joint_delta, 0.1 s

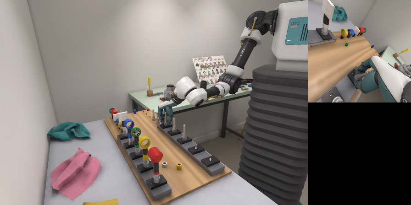R joints 21 11 74 -27 -91 83, 475 -420 62, 1 0 -100, 3 -100 0, 14, tips 15 30 124, 24 59 126, 7 59 126, -10 42 57, -22 42 52. Torso joints 442. Base. Camera 1096 114 459, -67 -66 -34, -69 72 -4

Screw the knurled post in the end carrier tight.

R620484314497378770486t501512497i499492497m499491496r500499500l501499501 B500500500
